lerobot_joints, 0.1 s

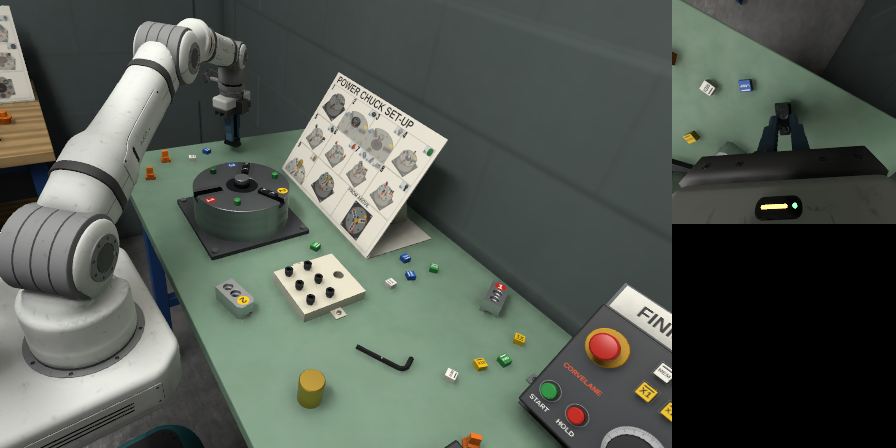R joints -46 61 49 0 70 -71, 571 521 912, 1 0 -100, 89 45 1, 16. Torso joints 493. Base. Camera 29 -556 1474, 55 60 -58, 79 -61 12
{"j1.pos": -45.6, "j2.pos": 60.7, "j3.pos": 49.2, "j4.pos": -0.2, "j5.pos": 69.7, "j6.pos": -71.0, "grip.pos": 14, "t1.pos": 492.9, "forward.pos": 0.0, "left.pos": 0.0, "turn_left.pos": 0.0}

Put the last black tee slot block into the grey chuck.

{"j1.pos": -45.5, "j2.pos": 53.1, "j3.pos": 58.0, "j4.pos": -0.2, "j5.pos": 68.5, "j6.pos": -75.7, "grip.pos": 0, "t1.pos": 493.0, "forward.pos": -0.1, "left.pos": 0.0, "turn_left.pos": 0.0}
